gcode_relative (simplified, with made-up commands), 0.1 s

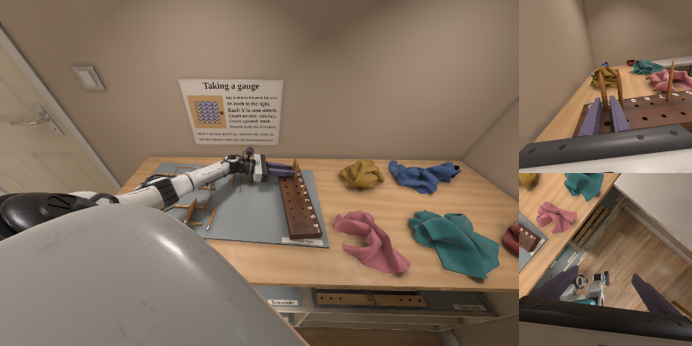R 274 -280 331, 15 3 -99, -29 -95 -8, 128. L 639 329 68, 71 -69 -17, -70 -72 0, 22. Base. Head 42 41. Camera 132 57 545, 56 51 -66, 67 -74 0

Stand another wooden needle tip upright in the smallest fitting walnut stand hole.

T2 G91 G1 X-4.2 Y4.4 Z0.8
